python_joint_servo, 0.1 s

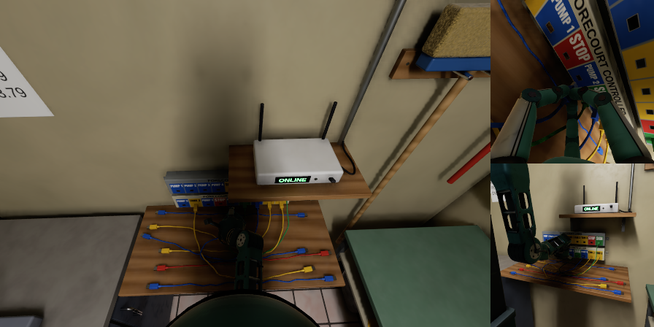R joints 4 -2 96 41 -65 28, 549 39 967, 87 1 -49, 26 -86 45, 6, tips 0 -14 151, 3 1 150, -14 8 151. Torso joints 834. Base. Camera 110 -2 1733, 68 -2 -73, -3 -100 0
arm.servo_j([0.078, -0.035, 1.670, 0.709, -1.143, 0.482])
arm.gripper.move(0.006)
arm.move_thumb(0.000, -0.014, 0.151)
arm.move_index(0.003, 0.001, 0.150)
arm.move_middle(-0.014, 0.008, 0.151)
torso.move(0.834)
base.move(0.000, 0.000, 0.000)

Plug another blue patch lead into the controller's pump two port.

arm.servo_j([0.078, 0.025, 1.627, 0.704, -1.183, 0.533])
arm.gripper.move(0.000)
arm.move_thumb(-0.001, 0.002, 0.142)
arm.move_index(-0.001, -0.003, 0.147)
arm.move_middle(0.000, -0.007, 0.141)
